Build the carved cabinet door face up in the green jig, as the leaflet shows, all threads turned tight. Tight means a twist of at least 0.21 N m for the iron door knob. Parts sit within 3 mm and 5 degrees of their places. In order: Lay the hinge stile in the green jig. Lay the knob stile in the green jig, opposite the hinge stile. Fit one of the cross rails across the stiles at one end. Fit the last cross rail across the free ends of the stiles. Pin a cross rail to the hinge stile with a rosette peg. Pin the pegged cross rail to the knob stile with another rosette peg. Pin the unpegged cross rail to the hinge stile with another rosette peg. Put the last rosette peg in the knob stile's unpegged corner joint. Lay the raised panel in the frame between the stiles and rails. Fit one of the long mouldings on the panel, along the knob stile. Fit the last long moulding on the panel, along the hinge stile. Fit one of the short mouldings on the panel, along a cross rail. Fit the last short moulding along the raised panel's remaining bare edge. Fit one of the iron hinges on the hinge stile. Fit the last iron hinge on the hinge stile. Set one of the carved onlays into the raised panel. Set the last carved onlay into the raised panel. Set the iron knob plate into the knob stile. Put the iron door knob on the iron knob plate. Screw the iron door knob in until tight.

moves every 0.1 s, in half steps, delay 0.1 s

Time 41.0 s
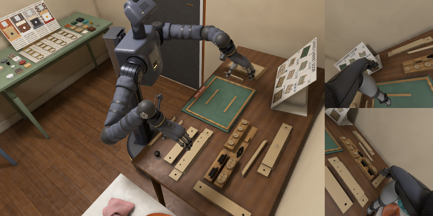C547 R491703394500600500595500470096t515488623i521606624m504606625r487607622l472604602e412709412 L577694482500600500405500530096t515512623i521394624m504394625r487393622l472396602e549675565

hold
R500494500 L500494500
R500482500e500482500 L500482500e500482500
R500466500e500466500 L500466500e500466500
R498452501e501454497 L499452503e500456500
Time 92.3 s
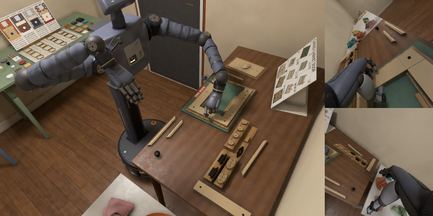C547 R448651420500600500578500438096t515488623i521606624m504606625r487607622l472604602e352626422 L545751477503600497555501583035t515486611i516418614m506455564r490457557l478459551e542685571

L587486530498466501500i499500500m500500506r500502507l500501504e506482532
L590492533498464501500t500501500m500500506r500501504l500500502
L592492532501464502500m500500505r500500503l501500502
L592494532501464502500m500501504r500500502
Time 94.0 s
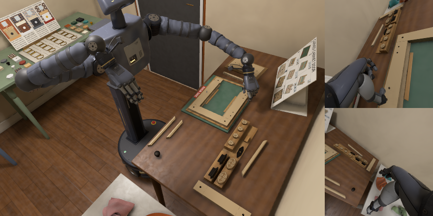C547 R448651420500600500578500438096t515488623i521606624m504606625r487607622l472604602e352625422 L597746495500600500489500599036t515489612i515418614m506457574r490460566l479461559e544680575

B508500478
L500500494 B512500467
R498502494 B516499458
B520499450
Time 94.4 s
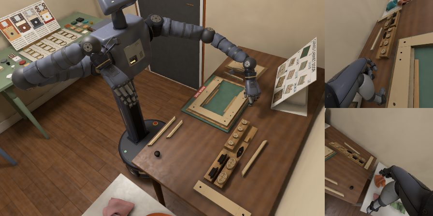C547 R441650415500600500573500431096t515488623i521606624m504606625r487607622l472604602e344626426 L595746478500600500497500600036t515489612i515418614m506457574r490460566l479461559e551680558

B523499443
L499500498 B525499436
B526499430
B527498426
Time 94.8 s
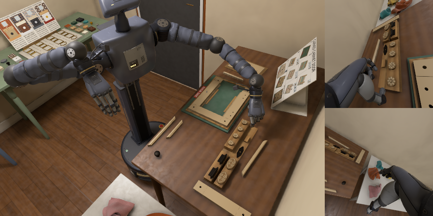C547 R424650406500600500558500419096t515488623i521606624m504606625r487607622l472604602e330626435 L587746437500600500516500599036t515489612i515418614m506457574r490460566l479461559e559680523

L497498499 B528498424
R496500500 B528498424
B527498428
B525499431
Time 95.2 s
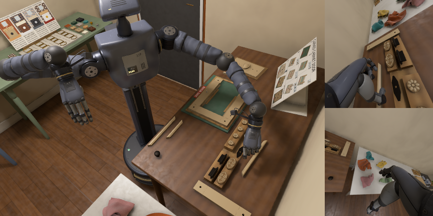C547 R400651399500600500538500407096t515488623i521606624m504606625r487607622l472604602e316626450 L567746391500600500539500592036t515489612i515418614m506457574r490460566l479461559e560680482

B523499437
B521499442
R501498502 B518499449
L501500502 B514499460
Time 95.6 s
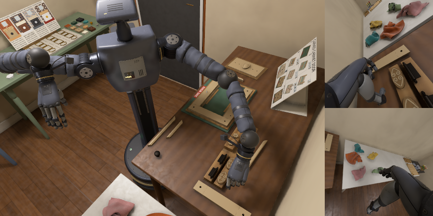C547 R381651397500600500520500402096t515488623i521606624m504606625r487607622l472604602e309626462 L544746359500600500555500583036t515489612i515418614m506457574r490460566l479461559e554680452

R503500501 L503500503 B510500471
B506500482
L504498505
R503498503 L504498505
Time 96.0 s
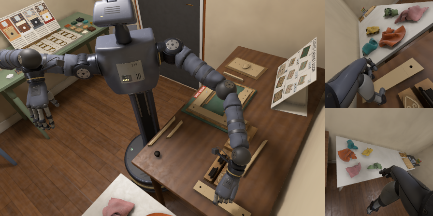C547 R374651397500600500513500401096t515488623i521606624m504606625r487607622l472604602e307626466 L534746348500600500561500579036t515489612i515418614m506457574r490460566l479461559e551680442

hold
hold
hold
hold
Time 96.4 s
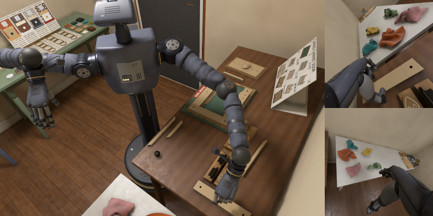C547 R374650398500600500513500401096t515488623i521606624m504606625r487607622l472604602e307625466 L534746349500600500561500579036t515489612i515418614m506457574r490460566l479461559e551680443

hold
hold
L503518501
L505536502
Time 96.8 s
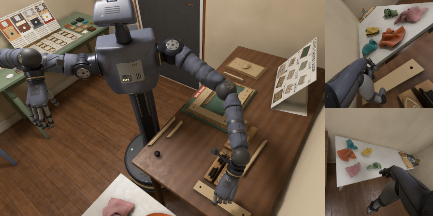C547 R374651398500600500513500401096t515488623i521606624m504606625r487607622l472604602e307625466 L534746348500600500561500579036t515489612i515418614m506457574r490460566l479461559e551680442

L505554502
L505562502500502500500
L503554501
L503538501500500500500t501496495i501504494
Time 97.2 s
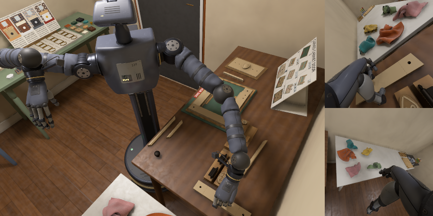C547 R374651398500600500513500401096t515488623i521606624m504606625r487607622l472604602e307626466 L535758349500600500562500579036t515489612i515418614m506457574r490460566l479461559e546687441

L500522500t501495495i501505494
L500510500t501495495i501504495
L500506500t501495498i500499500
Lt500498500i500503500
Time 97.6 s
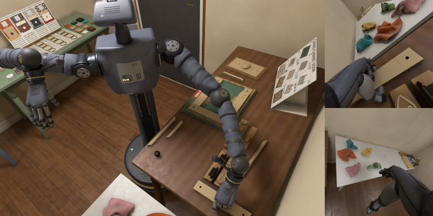C547 R374651398500600500513500401096t515488623i521606624m504606625r487607622l472604602e307625466 L535762349500600500562500579029t516484607i516422608m506457574r490460566l479461559e544688440

L500504500t500492499i501509498m500500498r500499498l500500498
Lt501487498i503516495m500500497r500500497
Lt501485497i503516494m500500497r500500497l501500497
Lt501483495i503517493m500500497r500500497
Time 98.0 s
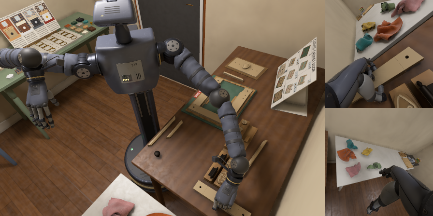C547 R374651398500600500513500401096t515488623i521606624m504606625r487607622l472604602e307625466 L535763349500600500561500579027t516482607i516423608m506457572r490460564l479461558e544688440

Lm500500497r500500497l501500498
Lm500500497r500500497l500500498
L500500500m500500497r500500497l500500498
L500494500
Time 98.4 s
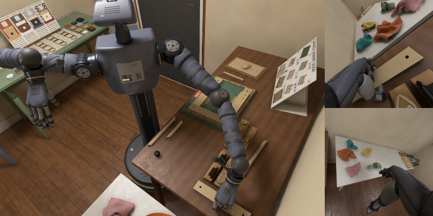C547 R374651398500600500513500401096t515488623i521606624m504606625r487607622l472604602e307626466 L535763349500600500561500579027t516482607i516423608m506457568r490460561l479461555e544688440

L501484502m500500497r500499497l500499498
L501468504500502500500
L504452509500504500500
L511438532500514500500m500499498r499499499l500499498e548466529
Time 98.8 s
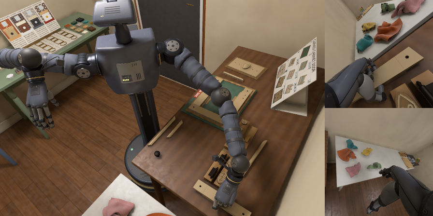C547 R374651398500600500513500401096t515488623i521606624m504606625r487607622l472604602e307625466 L535758349500600500562500578027t516482607i516423608m506457565r490459558l479460553e548686442

L520434557500526500500e559464546
L527452573500534500500e555472552
L530472581501538502500m500499499r500499499
L531488584501540502500
